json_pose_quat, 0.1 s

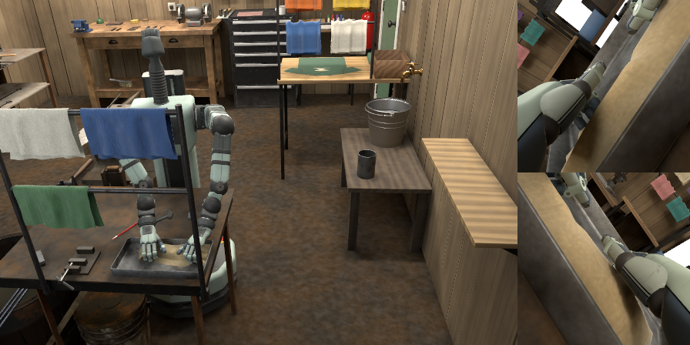R 625 -13 715, 30 3 -95, 95 10 30, 0, tips 54 80 67, 20 68 88, 4 72 94, -11 66 89. L 658 132 717, 28 -12 -95, -87 39 -30, 0, tips 54 -81 67, 20 -67 88, 4 -71 94, -11 -66 89. Base. Camera 1912 309 1724, -88 4 -47, 7 100 -4
{"right": {"position": [0.625, -0.013, 0.715], "rotation": [0.103, 0.660, 0.736, 0.112], "gripper": 0.000, "thumb": [0.054, 0.080, 0.067], "index": [0.020, 0.068, 0.088], "middle": [0.004, 0.072, 0.094], "ring": [-0.011, 0.066, 0.089]}, "left": {"position": [0.658, 0.132, 0.717], "rotation": [0.087, -0.537, 0.829, -0.127], "gripper": 0.000, "thumb": [0.054, -0.081, 0.067], "index": [0.020, -0.067, 0.088], "middle": [0.004, -0.071, 0.094], "ring": [-0.011, -0.066, 0.089]}, "base": [0.000, 0.000, 0.000]}

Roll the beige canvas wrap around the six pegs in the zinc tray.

{"right": {"position": [0.620, -0.013, 0.713], "rotation": [0.101, 0.660, 0.736, 0.111], "thumb": [0.054, 0.081, 0.066], "middle": [0.004, 0.070, 0.094]}, "left": {"position": [0.650, 0.134, 0.717], "rotation": [0.087, -0.537, 0.829, -0.126], "index": [0.020, -0.068, 0.088], "ring": [-0.011, -0.066, 0.088]}}
